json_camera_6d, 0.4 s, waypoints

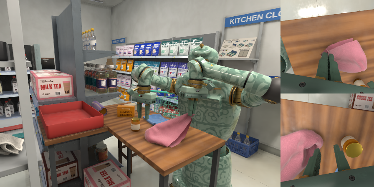R 14 112 825, -2 98 20, -83 -13 55, 30. L 232 90 768, -9 99 14, -96 -5 -27, 2. Base. Camera 374, 2 -98 -20
{"right": {"position": [0.014, 0.112, 0.825], "rotation": [-0.565, 0.156, -0.811, -0.825, -0.130, 0.550], "gripper": 0.030}, "left": {"position": [0.232, 0.090, 0.768], "rotation": [0.261, 0.156, -0.953, -0.961, -0.051, -0.272], "gripper": 0.002}, "base": [0.000, 0.000, 0.000]}

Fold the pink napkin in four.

{"right": {"position": [0.015, 0.111, 0.825], "rotation": [-0.565, 0.155, -0.811, -0.825, -0.130, 0.550], "gripper": 0.031}, "left": {"position": [0.251, 0.087, 0.776], "rotation": [0.262, 0.154, -0.953, -0.960, -0.062, -0.274], "gripper": 0.001}, "base": [0.000, 0.000, 0.000]}
